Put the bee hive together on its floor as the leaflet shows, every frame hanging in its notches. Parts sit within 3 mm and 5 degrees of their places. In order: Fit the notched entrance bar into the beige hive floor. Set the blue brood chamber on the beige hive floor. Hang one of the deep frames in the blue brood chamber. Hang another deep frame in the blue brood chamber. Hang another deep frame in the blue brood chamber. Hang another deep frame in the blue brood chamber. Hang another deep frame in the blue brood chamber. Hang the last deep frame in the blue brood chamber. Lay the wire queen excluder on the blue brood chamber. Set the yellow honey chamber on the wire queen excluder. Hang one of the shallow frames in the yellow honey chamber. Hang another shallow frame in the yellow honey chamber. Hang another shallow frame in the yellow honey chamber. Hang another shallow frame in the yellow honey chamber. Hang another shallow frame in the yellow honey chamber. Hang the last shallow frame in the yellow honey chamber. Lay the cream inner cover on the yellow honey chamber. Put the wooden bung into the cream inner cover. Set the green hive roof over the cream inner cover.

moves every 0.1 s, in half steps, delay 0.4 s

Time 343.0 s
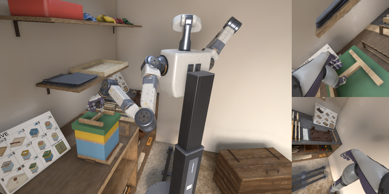C522 R617598665500600500451500587096t515488623i521606624m504606625r487607622l472604602e655493591 L427632508498600503592503462032t515477624i521429625m504430625r487429622l472427609e503610439

L473478491505506509500
L461470485506508511500
L447458481507510515500
L437452478508512519500
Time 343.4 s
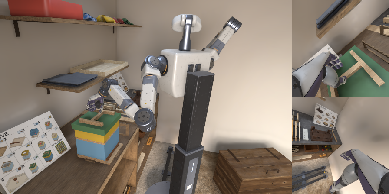C522 R617598665500600500451500587096t515488623i521606624m504606625r487607622l472604602e655493591 L426631508497600503592504462032t515477624i521429625m504430625r487429622l472427609e503609439

L441456480508512519500
L454464483507510515500e487502503
L469474489506506511500e489514511
L481484495503504508500e494518515
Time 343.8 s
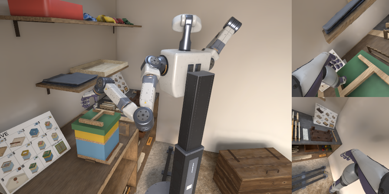C522 R617598665500600500451500587096t515488623i521606624m504606625r487607622l472604602e655493591 L416623505487599508589515456032t515477624i521429625m504430625r487429622l472427609e501608438

L490492497e497512510
hold
hold
hold
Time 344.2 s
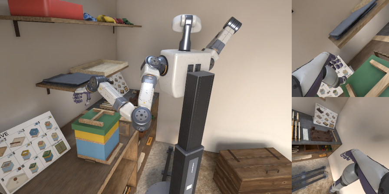C522 R617598665500600500451500587096t515488623i521606624m504606625r487607622l472604602e655493591 L407616502479597513584525451032t515477624i521429625m504430625r487429622l472427609e498608438

B498503500
B491510500
B480520500
B470530500
B463537501
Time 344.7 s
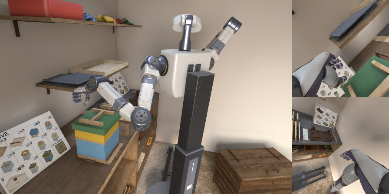C522 R617598665500600500451500587096t515488623i521606624m504606625r487607622l472604602e655493591 L406615502478597513583526451032t515477624i521429625m504430625r487429622l472427609e497609439

B459541501
L497502492 B459542501
B461539500
B465535500
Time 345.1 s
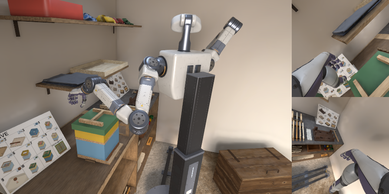C522 R615599657500600499451501587096t515488623i521606624m504606625r487607622l472604602e652493581 L403615493477597513583526451032t515477624i521429625m504430625r487429622l472427609e494609429

B474527500
B482518500
B492508500
hold
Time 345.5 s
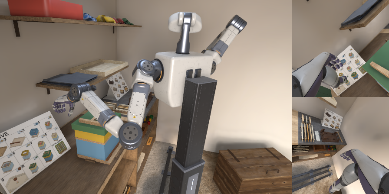C522 R606597627500600500450500587096t515488623i521606624m504606625r487607622l472604602e645493556 L395616463478597514583526451032t515477624i521429625m504430625r487429622l472427609e488609404

hold
hold
R500500500
hold
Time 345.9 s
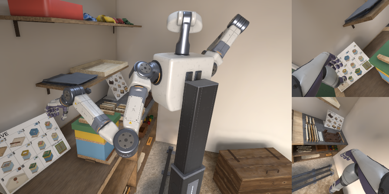C522 R604597617500600501450499587096t515488623i521606624m504606625r487607622l472604602e641493544 L392616453478597514583526451032t515477624i521429625m504430625r487429622l472427609e484609392

hold
hold
hold
hold
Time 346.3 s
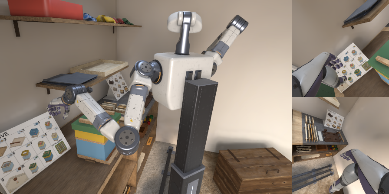C522 R604598620500600500450500587096t515488623i521606624m504606625r487607622l472604602e641493545 L393615456478597513583526451032t515477624i521429625m504430625r487429622l472427609e485609393

hold
L497512500
L491526502501502502500
L484548505504506505500
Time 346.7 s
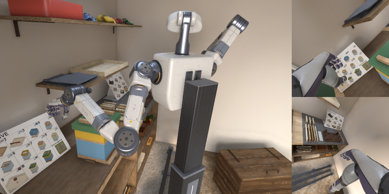C522 R604598619500600500450500587096t515488623i521606624m504606625r487607622l472604602e641493545 L393615455478597513583526451032t515477624i521429625m504430625r487429622l472427609e484609393

L479570512505508506500
L474588515506508508500
L471598515506510508500
L470606513506510508500
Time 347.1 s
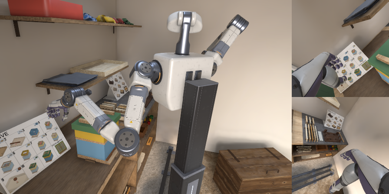C522 R604598619500600500450500587096t515488623i521606624m504606625r487607622l472604602e641493545 L392619456477596514582527450032t515477624i521429625m504430625r487429622l472427609e485610393

L468606515507510509500
L467606516507510509500
L467606516507512509500
L468606517506512508500e466516524
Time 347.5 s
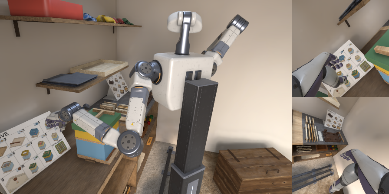C522 R604598619500600500450500587096t515488623i521606624m504606625r487607622l472604602e641493545 L386638459473594520577533446032t515477624i521429625m504430625r487429622l472427609e488615398

L467602516506510508500e470534546
L464600518506508508500
L462600522505508509500
L461586528503508508500
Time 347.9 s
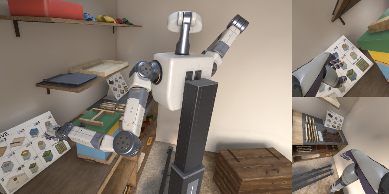C522 R604598619500600500450500587096t515488623i521606624m504606625r487607622l472604602e641493545 L378661462469591527570541441032t515477624i521429625m504430625r487429622l472427609e484618401

L462570529502506506500
L470546523501504504500
L481526515
L492510506
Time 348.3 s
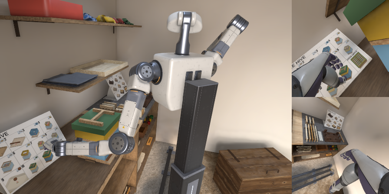C522 R604598619500600500450500587096t515488623i521606624m504606625r487607622l472604602e641493545 L370683467466588534564548439032t515477624i521429625m504430625r487429622l472427609e477628416

hold
L500500500
hold
hold
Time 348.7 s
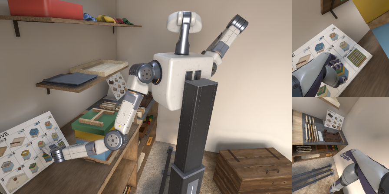C522 R604598619500600500450500587096t515488623i521606624m504606625r487607622l472604602e641493545 L364692472465587536561550438032t515477624i521429625m504430625r487429622l472427609e469632429

L494500505
L487500510
L484500515501502502500
L484500515
L484500515
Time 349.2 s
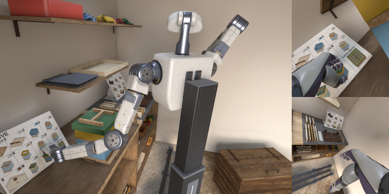C522 R604598619500600500450500587096t515488623i521606624m504606625r487607622l472604602e641493545 L364692472465587535561550438032t515477624i521429625m504430625r487429622l472427609e469632430

L487500513
L488502514
L488502514
L485500514
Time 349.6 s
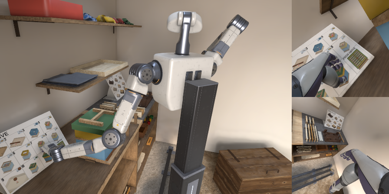C522 R604598619500600500450500587096t515488623i521606624m504606625r487607622l472604602e641493545 L361692475465586536560550438032t515477624i521429625m504430625r487430622l472427609e465632433

L485500514r500498500
L485500514r500497501
L488502514
L490502513
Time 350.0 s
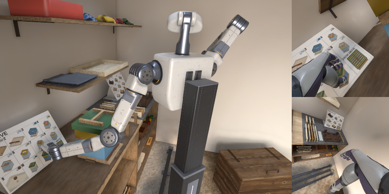C522 R604598619500600500450500587096t515488623i521606624m504606625r487607622l472604602e641493545 L359692477465586536560550438032t515477624i521429625m504430625r487431621l472427609e462631435

L491502512r500497500
L493500508
L497500502
hold
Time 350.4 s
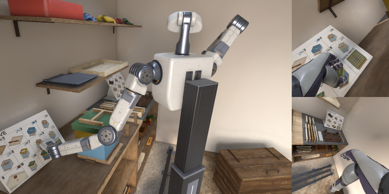C522 R604598619500600500450500587096t515488623i521606624m504606625r487607622l472604602e641493545 L356692480465586536560550438032t515477624i521429625m504430625r488430621l472427609e459631438

hold
hold
L507498492r499499501
L516492482r499500501
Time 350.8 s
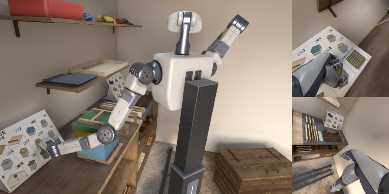C522 R604598619500600500450500587096t515488623i521606624m504606625r487607622l472604602e641493545 L355692482465586536560550438032t515477624i521429625m504430625r488428621l472427609e458630439

L529486469r500502500
L538478458t500506500i500494500m500494500r500496499l500494500e545500444
L546468449t500518500i500483500m500483500r501484499l500483500
L552456447t500529500i500472500m500473500r501478501l499477497
L559446442t500529499i500471499m500475501r501476501l500477494
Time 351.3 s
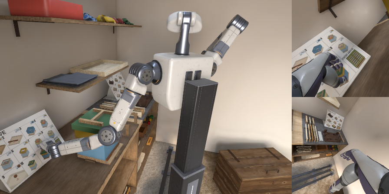C522 R604598619500600500450500587096t515488623i521606624m504606625r487607622l472604602e641493545 L357691479465586536560550438032t515477624i521429625m504430625r487427622l472427609e460631437

L561440438t500520498m500479500r500483500
L561440438r500489499l501492496
L562438439r499492499l500496498e567466433
L563438438502500499500e568460437
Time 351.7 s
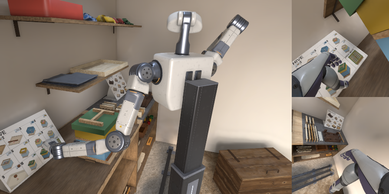C522 R604598619500600500450500587096t515488623i521606624m504606625r487607622l472604602e641493545 L366684470465586536560550438063t515492625i521413626m504414626r488414622l472411609e472630424

L561440438
L561438438
L561438438
L555446444
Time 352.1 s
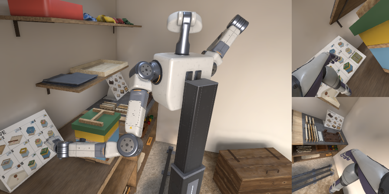C522 R604598619500600500450500587096t515488623i521606624m504606625r487607622l472604602e641493545 L381669455464586536560550438096t515512623i521394624m504394626r488394622l472397603e487624408

L548454450
L533466464
L521480478
L508492491
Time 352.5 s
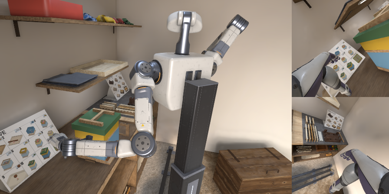C522 R604598619500600500450500587096t515488623i521606624m504606625r487607622l472604602e641493545 L395656442465586536560550438096t515512623i521394624m504394626r487393622l472395602e502616398

hold
hold
hold
hold
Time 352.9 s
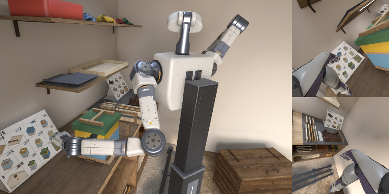C522 R604598619500600500450500587096t515488623i521606624m504606625r487607622l472604602e641493545 L401649435465586536560550438096t515512623i521394624m504394626r487393622l472395602e511611395

hold
hold
hold
hold
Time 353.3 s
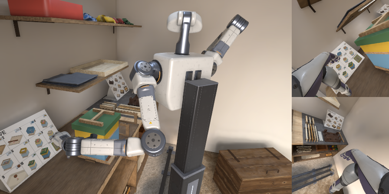C522 R604598619500600500450500587096t515488623i521606624m504606625r487607622l472604602e641493545 L401649435465586536560550438096t515512623i521394624m504394626r487393622l472395602e511611395

hold
hold
hold
hold
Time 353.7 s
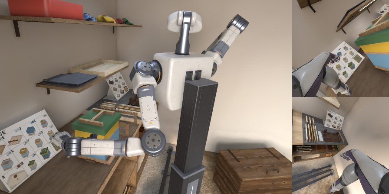C522 R604598619500600500450500587096t515488623i521606624m504606625r487607622l472604602e641493545 L401649435465586536560550438096t515512623i521394624m504394626r487393622l472395602e511611395

done
